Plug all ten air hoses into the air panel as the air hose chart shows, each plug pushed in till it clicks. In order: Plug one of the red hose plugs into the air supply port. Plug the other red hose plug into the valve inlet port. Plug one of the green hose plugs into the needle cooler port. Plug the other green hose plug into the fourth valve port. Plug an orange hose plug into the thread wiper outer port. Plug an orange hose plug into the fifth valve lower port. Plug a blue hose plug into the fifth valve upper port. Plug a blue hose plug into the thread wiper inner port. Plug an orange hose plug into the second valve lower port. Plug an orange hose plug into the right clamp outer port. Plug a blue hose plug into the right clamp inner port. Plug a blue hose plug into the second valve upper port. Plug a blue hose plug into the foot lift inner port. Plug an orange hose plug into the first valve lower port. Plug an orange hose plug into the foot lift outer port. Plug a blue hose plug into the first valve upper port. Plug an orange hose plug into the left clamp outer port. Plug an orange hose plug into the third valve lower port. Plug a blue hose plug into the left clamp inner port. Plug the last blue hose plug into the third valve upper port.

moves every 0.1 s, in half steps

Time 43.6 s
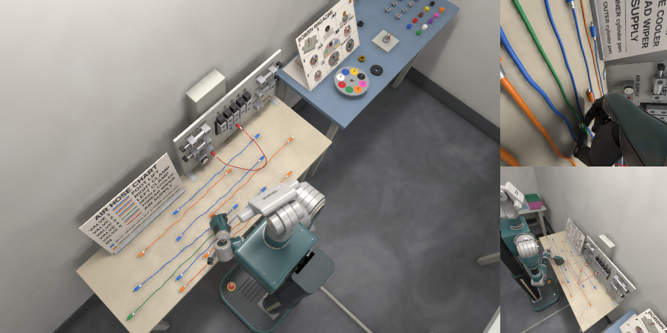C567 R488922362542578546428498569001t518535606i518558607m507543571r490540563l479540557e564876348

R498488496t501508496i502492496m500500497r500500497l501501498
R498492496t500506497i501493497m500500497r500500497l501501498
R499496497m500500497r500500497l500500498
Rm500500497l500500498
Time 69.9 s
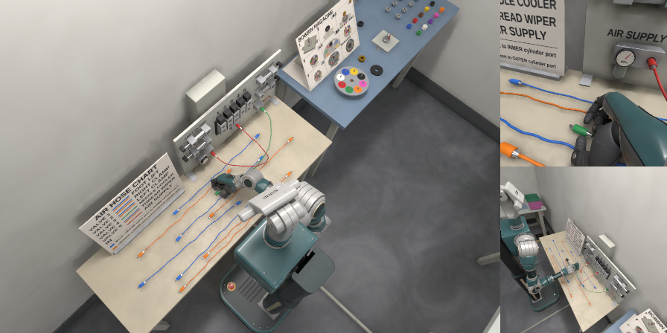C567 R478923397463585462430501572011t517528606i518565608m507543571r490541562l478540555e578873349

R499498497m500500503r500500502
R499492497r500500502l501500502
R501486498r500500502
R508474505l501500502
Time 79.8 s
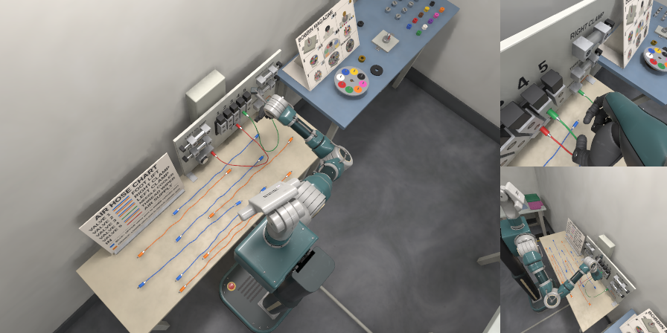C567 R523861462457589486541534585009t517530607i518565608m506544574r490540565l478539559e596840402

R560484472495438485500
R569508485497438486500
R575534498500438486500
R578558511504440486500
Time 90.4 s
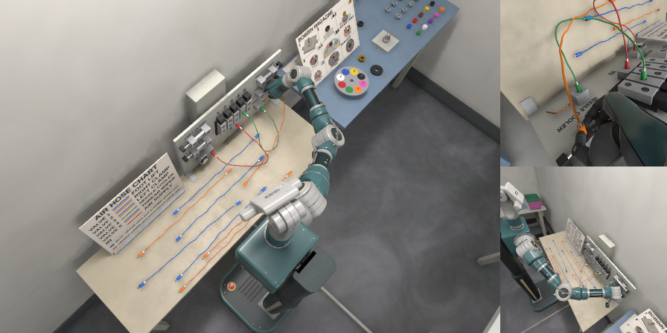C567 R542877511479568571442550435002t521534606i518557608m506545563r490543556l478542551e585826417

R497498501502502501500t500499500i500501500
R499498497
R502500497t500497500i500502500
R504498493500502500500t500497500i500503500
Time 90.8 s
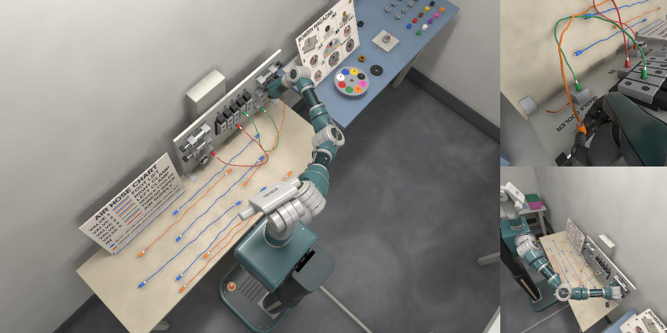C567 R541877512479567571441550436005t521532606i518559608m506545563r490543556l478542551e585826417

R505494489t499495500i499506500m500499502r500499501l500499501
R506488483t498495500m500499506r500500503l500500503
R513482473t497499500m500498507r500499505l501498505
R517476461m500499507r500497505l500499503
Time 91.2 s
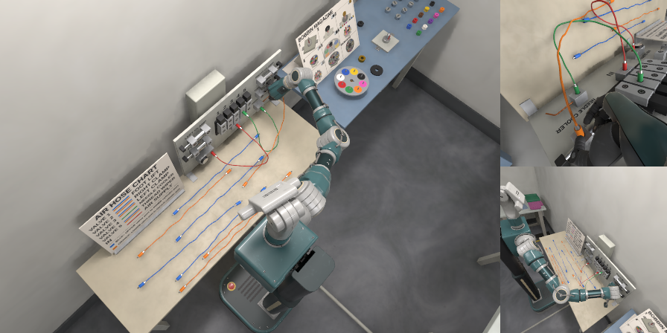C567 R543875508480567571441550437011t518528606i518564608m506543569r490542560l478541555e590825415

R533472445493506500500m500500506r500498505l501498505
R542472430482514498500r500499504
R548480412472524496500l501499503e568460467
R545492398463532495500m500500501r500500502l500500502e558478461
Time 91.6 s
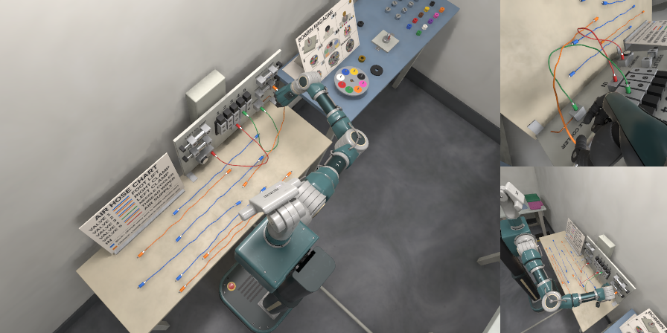C567 R552871494490577564434542438010t518529606i518564608m506543573r490541565l479539559e605818409

R529506386457540494500m500500501r500500502e546500458
R510516376454544494500e536514459
R489526372454546494500e526522462
R474532372456546495500e520524465
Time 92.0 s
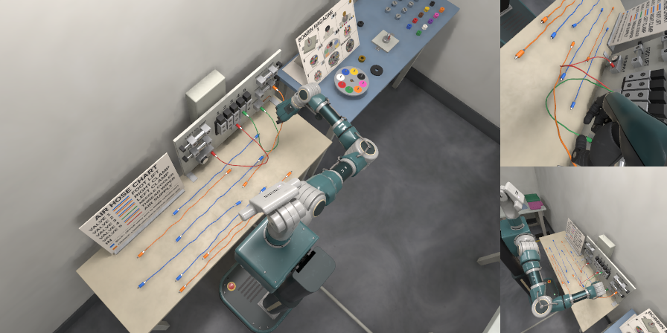C567 R554875468508592537418528450010t518529606i518564608m506543574r490541566l478539560e613820400

R465538372458546495500e517526466
R463538372460548496500
R462538374463548498500
R460536376466548502500
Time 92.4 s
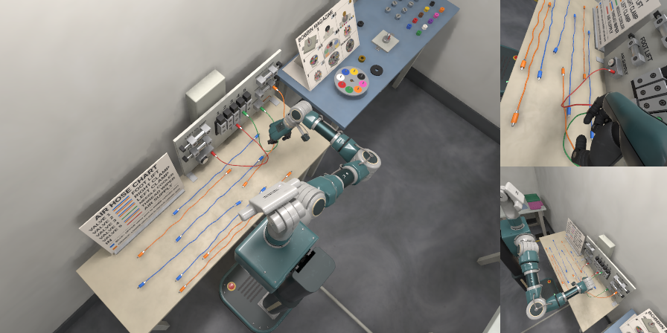C567 R547883442518598508405519474010t518529606i518564608m506543574r490541566l478539560e617826392

R459538374467548503500
R459538374469548504500
R453542380472548506500
R442546390473548509500
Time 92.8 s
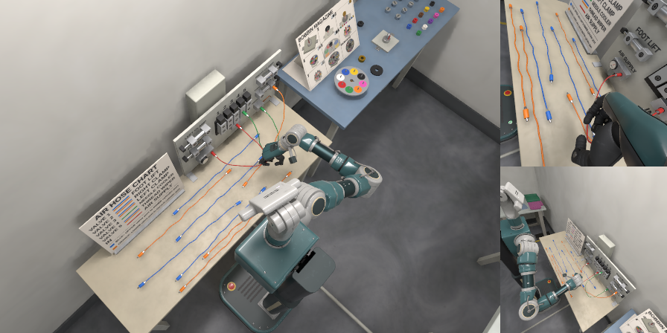C567 R537891416512598482401513504010t518529606i518564608m506543574r490541566l478539560e619835379

R426552411475548513500
R410558436476548516500
R395564467477548518500
R388566493477546518500
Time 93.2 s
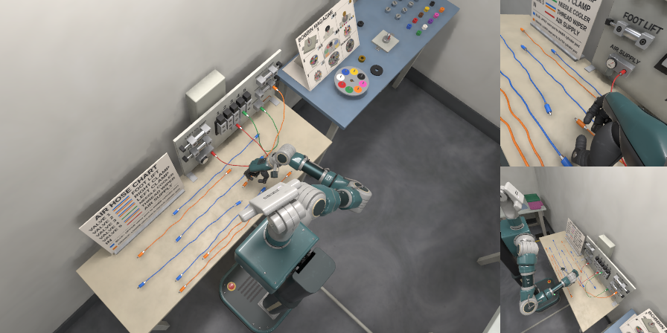C567 R518903404493593464407506535010t518529606i518564608m506543574r490541566l478539560e613849369

R389564515478542519500e412584475
R395558524481538519500e409574476
R421544521485530516500
R448528515491520511500
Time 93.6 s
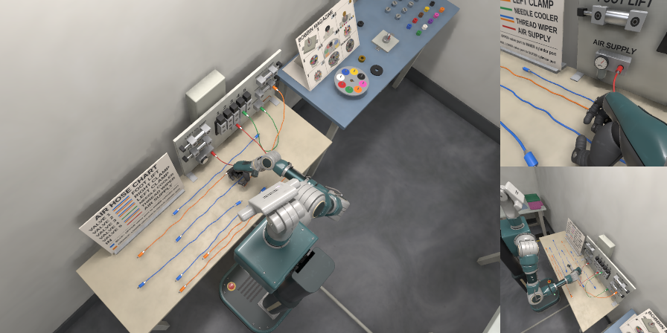C567 R498914407472585456417502556010t518529606i518564608m506543574r490541566l478539560e595863364

R476514508497512505500
hold
hold
hold
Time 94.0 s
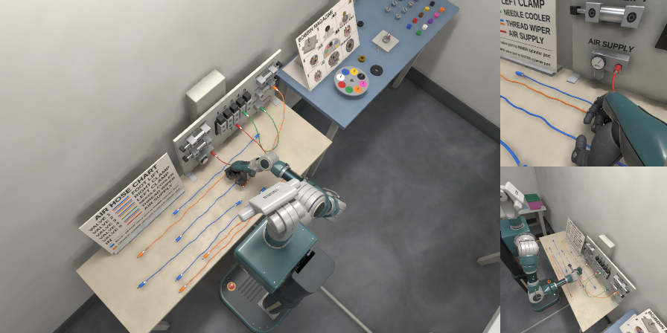C567 R496915408470585456419502559010t518529606i518564608m506543574r490541566l478539560e592865363

hold
hold
R500500500
hold
R500500500
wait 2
R511496493
R526492486
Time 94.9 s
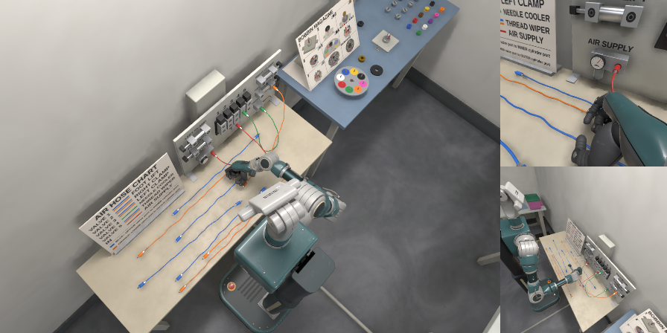C567 R497915408470585456419502559010t518529606i518564608m506543574r490541566l478539560e593865363

R550488477503500499500
R568488475504502498500
R572488487504502498500
R563492505504502498500
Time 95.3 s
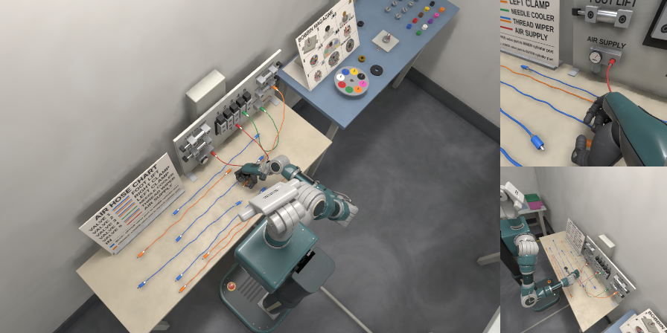C567 R509913404470586458420501560010t518529606i518564608m506543574r490541566l478539560e604860357

R542500527
R519508541502502497500
R500512538
R492512523
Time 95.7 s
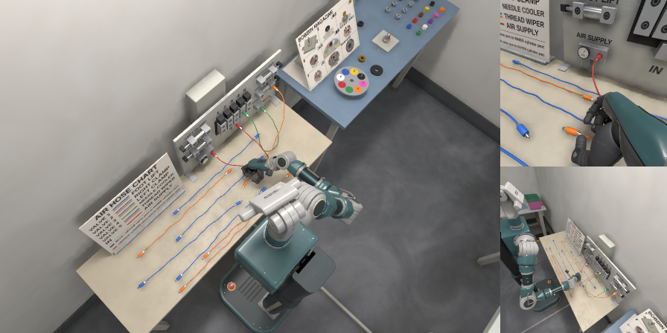C567 R515914411471587460421501561010t518529606i518564608m506543574r490541566l478539560e605858360

R495508508
hold
hold
hold
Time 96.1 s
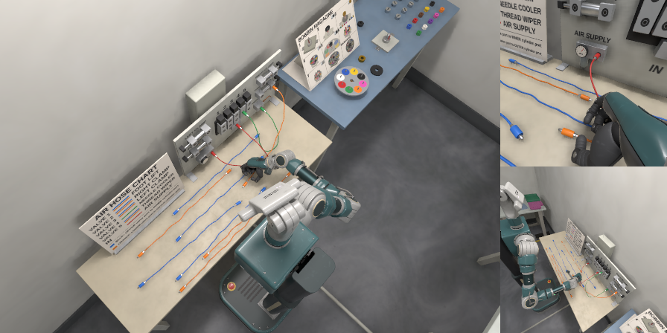C567 R514915413471587460420502561010t518529606i518564608m506543574r490541566l478539560e604858361

R492514490
R484528480
R480534476
R483534478503500499500
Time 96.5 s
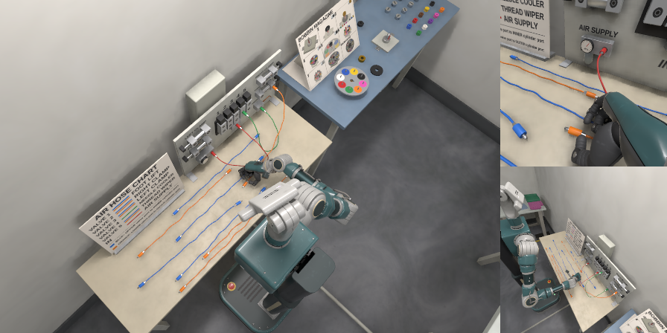C567 R511920409471587460420502561010t518529606i518564608m506543574r490541566l478539560e602860360

R489532484
R495530492
R498518496
hold
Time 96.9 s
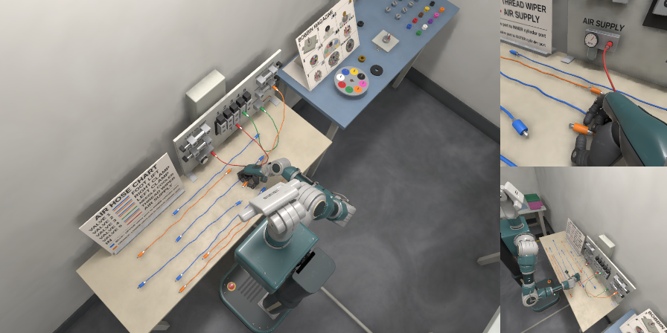C567 R510924408471588461420500561009t518529606i518564607m506543574r490540566l478539560e600862358

hold
R498506496t499503500i500498500
R497506493t499505500i500496500
hold
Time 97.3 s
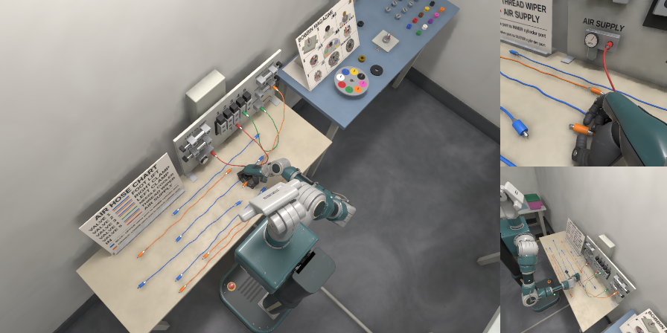C567 R510924408471588462421500561006t518532606i518562607m506543574r490540566l478539560e600862358

Ri501496500
Ri501496500
Rt500502500i501496500
Ri500495500
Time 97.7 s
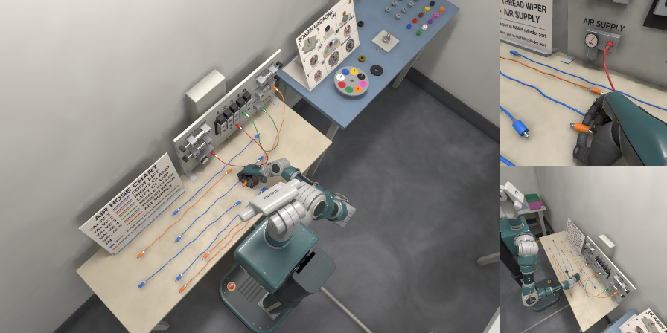C567 R510924408471588462421500561002t518534606i519560608m506543574r490540566l478539560e600862358

R500504496t500501499i500497499
R500502496t500507497i501492496m500500498r500500497l501500498
R502496497t501513493i502487492m500500497
R503482499t502514493i503486492m500500497l501500497
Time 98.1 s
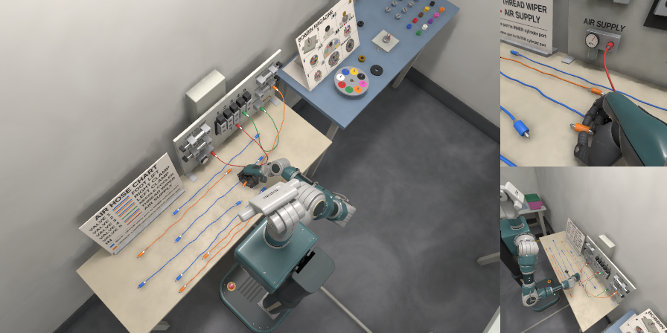C567 R510924408472588461420501561000t517536605i518558607m506543572r490540564l479539558e600862358

R506464502498502499500m500500497r500500497l501500497e511494502
R510440504494506498500t501509496i502491496m500500497e517488499
R521424504489514495500t501505498i501494498m500500497r500500497l500500498
R544418505481526493500m500500497r500500497l500500498
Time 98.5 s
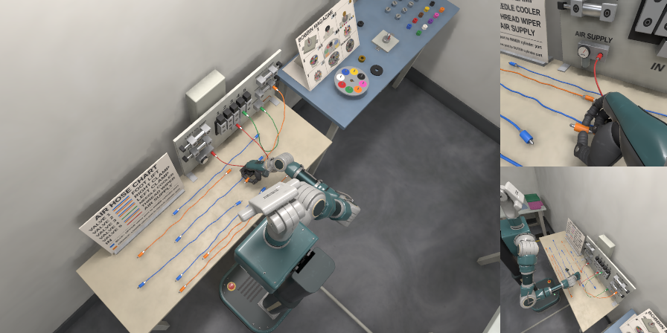C567 R513911409470586459425506566000t518535606i519558608m506543568r490540561l479539555e604859358

R571420504475538491500t501507496i501493496m500500497l500500498
R597432507470546491500t501508496i502491495m500500497r500501497l500501498
R613444512469548490500t501510495i502490494m500500497l500501498
R612452528469550490500t501511494i502489494m500501498e539464468
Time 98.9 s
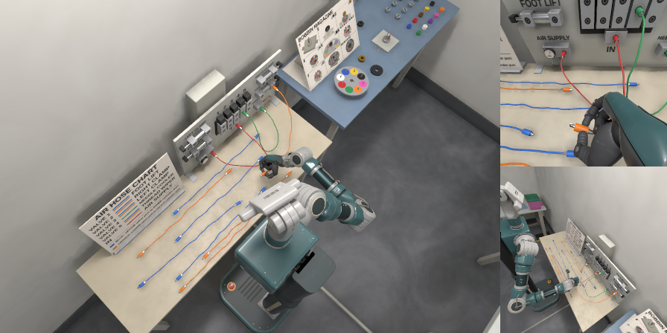C567 R534897411462579453451525583000t518536606i519558608m506543564r490541558l479540552e615851351

R604454549470552491500t501513493i502488492m500501498r499501498l500501498
R581456575473552490500i503487492
R558458596473552490500t502514492i503486492m500501499l500501499
R527460614475554491500r500502499
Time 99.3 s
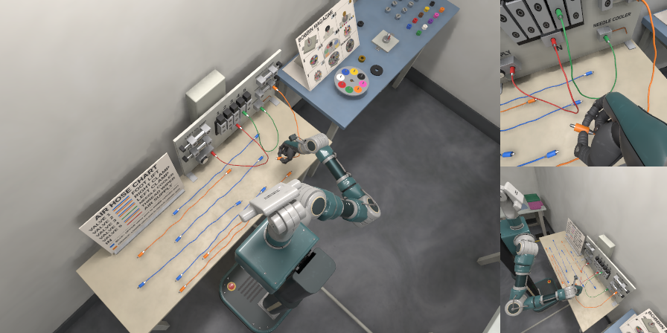C567 R548888428449573455486544589000t517536606i518557608m506545563r490542556l478541551e618847354

R503464623477556492500
R483468624479556492500
R468470622479556492500
R452472614481556493500
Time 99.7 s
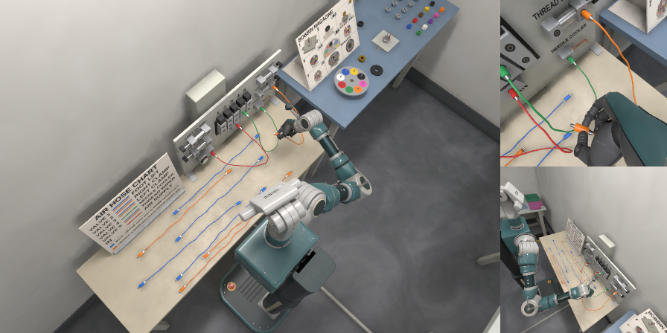C567 R544882454437570467522557579000t518536606i518557608m506545563r490543556l478541551e613845376

R437476602483556494500
R420484582484554495500
R408490563486550496500
R416494544490538496500
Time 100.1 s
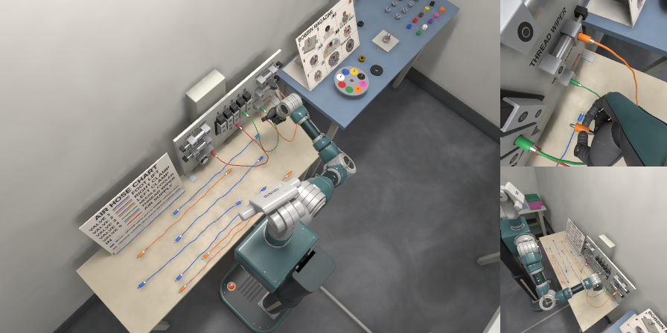C567 R527880471430570483549564559000t518536606i518557608m506545563r490543556l478541551e599844395

R433496531496524500500
R458498518497512501500
R478498512t502513493i503488492
R492498505t501509496i502491495
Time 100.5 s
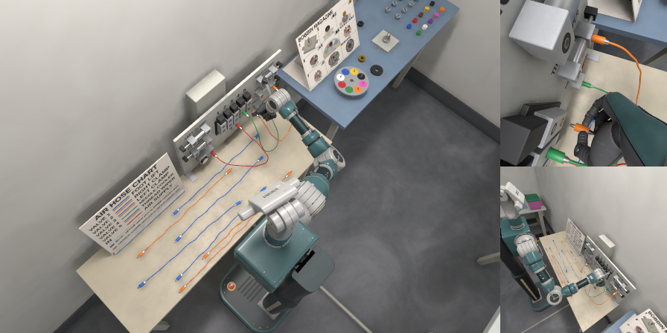C567 R519879475429569487554565554001t518536606i518557608m506545563r490543556l478541551e590845402

Rt500506497i501494496
hold
R499498497
Ri501493497
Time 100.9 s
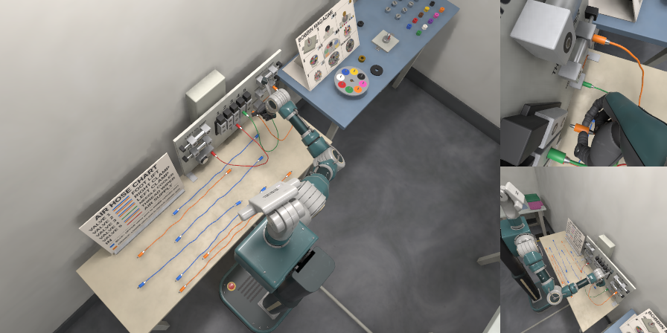C567 R519880475429569487554565554001t517535606i518557607m506545563r490543556l478541551e589845402

hold
hold
hold
hold
hold
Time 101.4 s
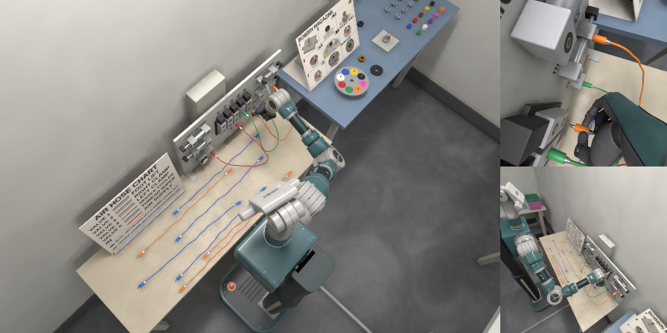C567 R519880475429569487554565554001t517535606i518557608m506545563r490543556l478541551e589845402

R499498497501502498500
R494496501501506498500
R489494507498510499500
R489496510
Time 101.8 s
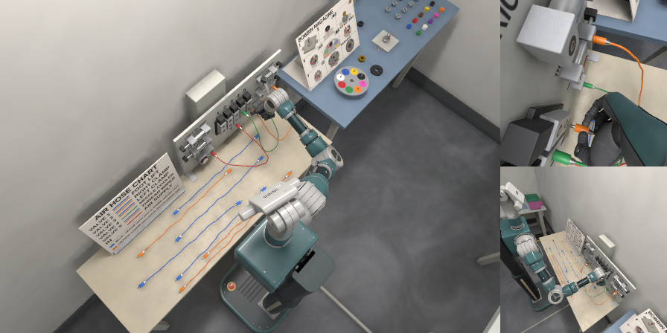C567 R517879477429570490556565551001t517535606i518557608m506545563r490543556l478541551e588845403

R491500506
R492500505500502500500
R490496505500504500500
Rt502507497
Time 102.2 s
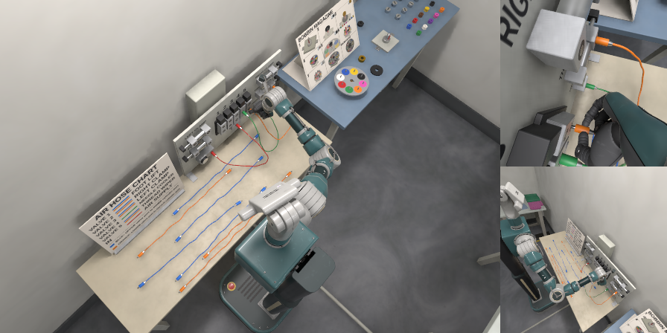C567 R516879478429570491558565550001t516535606i518557608m506545563r490543556l478541551e585845404

R494498501t503508496i502492495
Rt503510496i502491495
Rt503511495i502489494
Rt503513494i502488493
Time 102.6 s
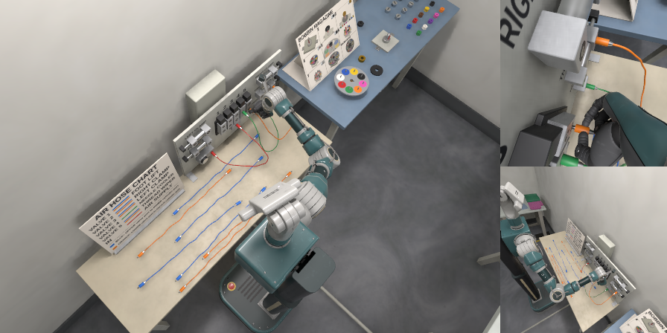C567 R516879478429570491558565550001t516535606i518557608m506545563r490543556l478541551e585845405

Rt503514493i503487492
Rt503515492
hold
Rt504517491i504484490
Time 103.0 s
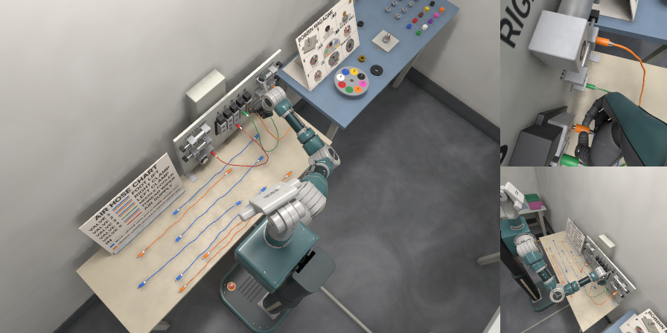C567 R515879478429570491558565550001t516535606i518557608m506545563r490543556l478541551e585845405

R494498501501504498500t504518490i504483489
R492498502499508497500t504519489
R488498504498510496500
R486498508497510498500i504482488
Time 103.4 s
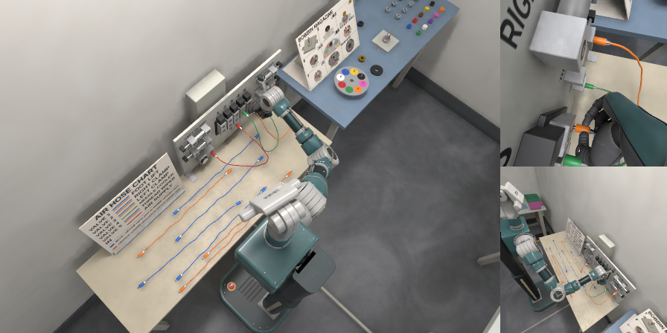C567 R515879479430571494562564546000t515536606i518558608m506545563r490543556l478541551e583845405

R486498510497508498500
R485500512
R486500510499502497500
hold
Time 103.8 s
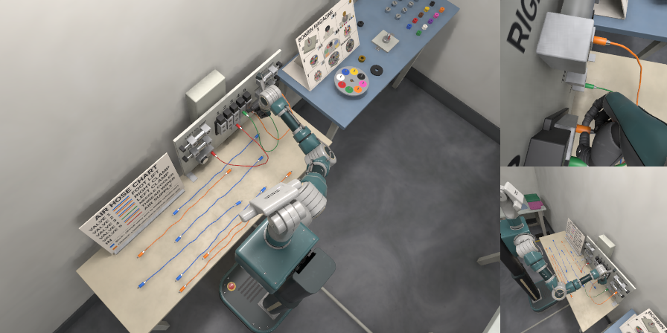C567 R514879479431572495564564543000t514536605i518558608m506545563r490543556l478541551e581845406

R491498506
hold
Rt505514493i503486492
R492498505502498501500t502505498i501495498
R495498504502496504500t500499500i500501500
R496500502504492505500t500498500
R499500497506490506500i500502500
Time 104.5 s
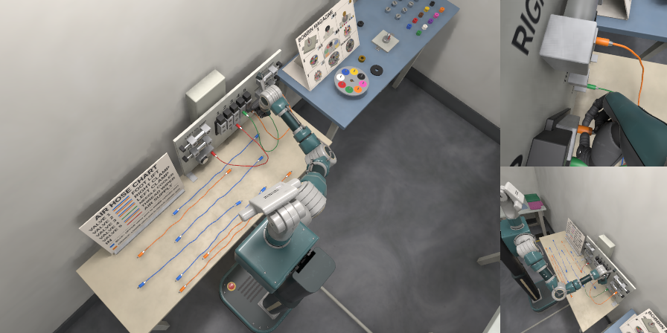C567 R513879480430571495561564546002t514535605i518559608m506545563r490543556l478541551e581845406

R504500493505492503500t501497500i500502500
R507496493505494503500t500495501i499506500m500499502r500499501l500499501
R509494494t502494501m500499506r500499502l501498503
R513488494t502497501i499503500m500498507r500498506l501498505
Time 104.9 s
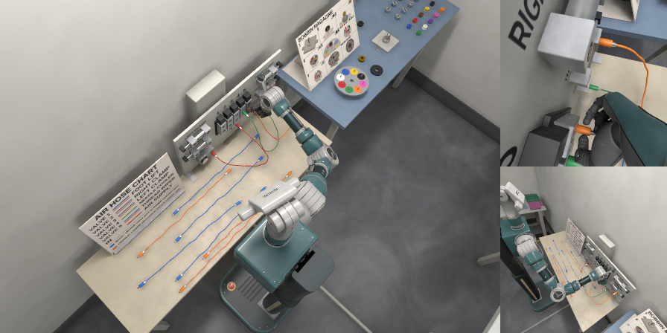C567 R514879480428570494558564550009t515530606i518564608m506544565r490542557l478540552e584845405

R524480492m500499507r500499504
R537474486t501501500m500500506r500499506
R553470469500498500500t501501500r500499505l500500502
R559474448500496500500
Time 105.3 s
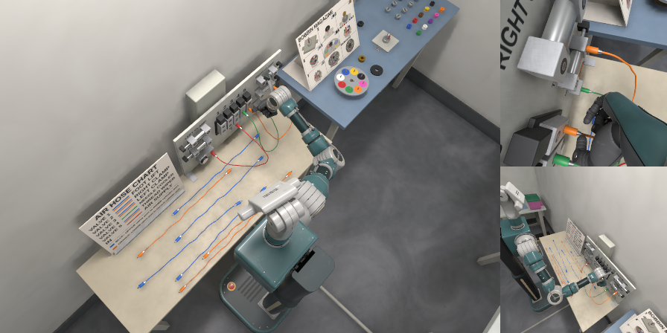C567 R522874477428569493558564550010t517529607i517565608m506543573r490541563l479539556e591844402

R551486416502490497500l500500502
R532500393505486496500m500500501r500500501
R499514379508478495500l500500502
R468526375509472494500
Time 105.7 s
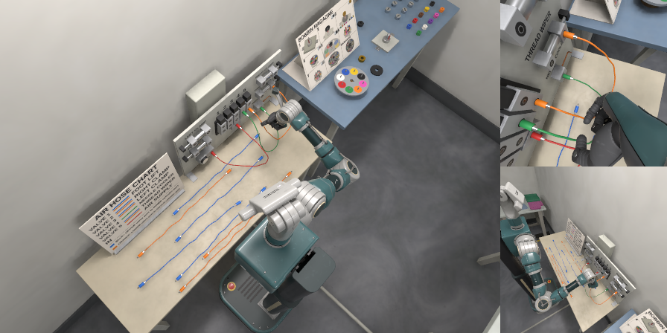C567 R529874457431571489554561558009t517530607i517565608m506543574r490540566l478539558e603846389

R442534378511466493500e519514455
R431540385513460494500l501500501
R427540387517452496500
R426540389518448497500
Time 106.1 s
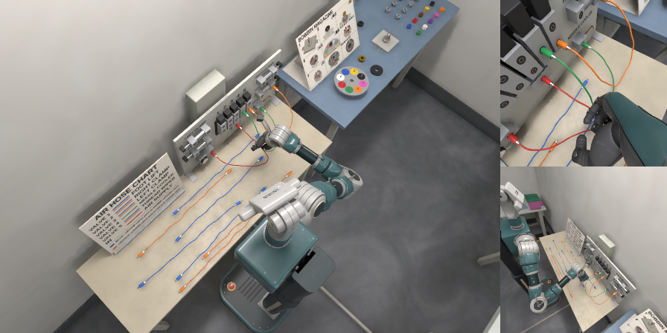C567 R516881433438576478538553576009t517530607i517565608m506543574r490540566l479539560e606849381

R426538392521444497500
R426536396522442499500e493508496
R427534399522442502500e490510496
R428536400524442503500e485516493
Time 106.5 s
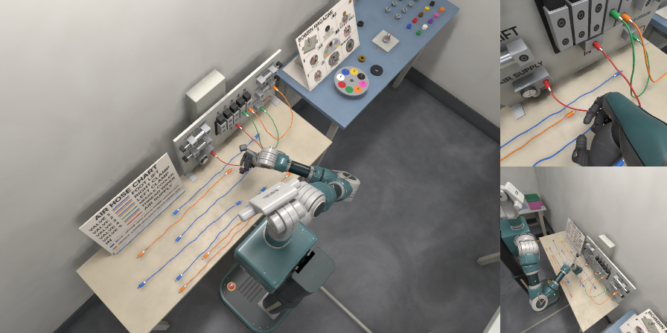C567 R502889411450580468504539592009t517530607i517565608m506543574r490540566l479539560e604851380

R427536399525442506500e479524489
R424538400523444508500e470530488
R416540402522448509500e458536488
R406542410522450509500
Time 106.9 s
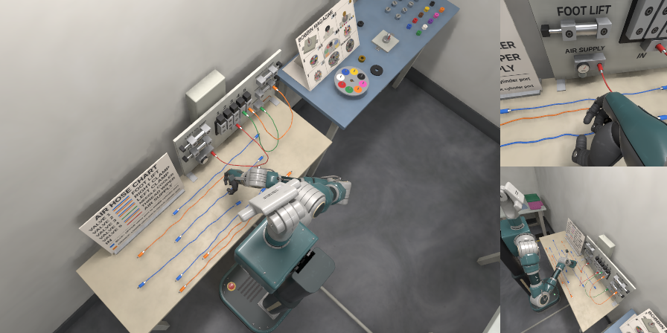C567 R487897391460584464465523591009t517530607i517565608m506543574r490540566l479539560e597858377

R394544424521454511500
R384544441519460512500
R375544461515468510500
R370542481512474507500
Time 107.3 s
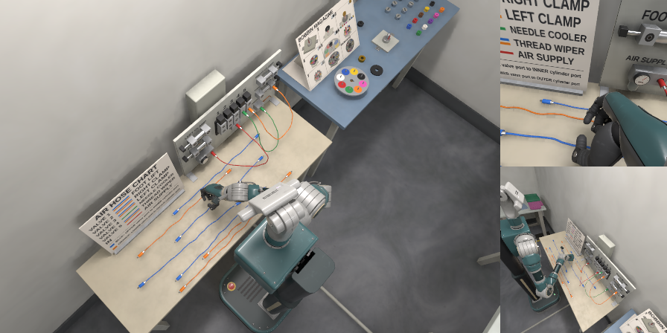C567 R464906377465586464439508579009t517530607i517565608m506543574r490540566l479539560e579867375

R372540497510480506500
R379536504507486504500
R407528505504492505500
R437518505e441500507
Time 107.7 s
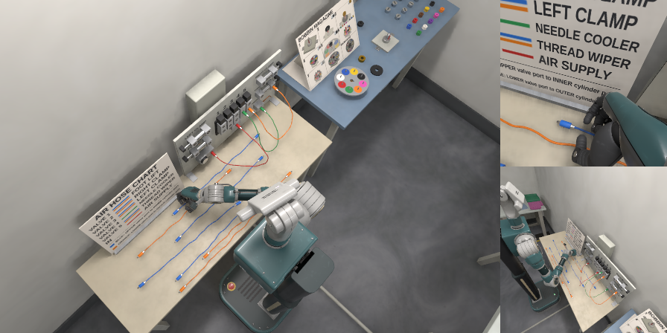C567 R440913377466587465429501571009t517530607i517565608m506543574r490540566l479539560e557871376

R471508505502500501500
hold
R500500500
hold
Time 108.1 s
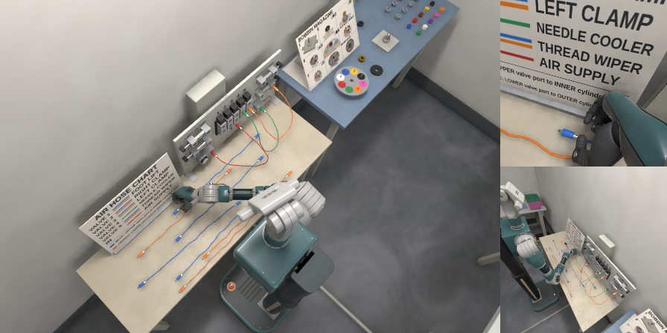C567 R436914377466587465429500570009t517530607i517565608m506543574r490540566l479539560e554871377

R499502497
R492514490
R486528484
R482536479498498499500
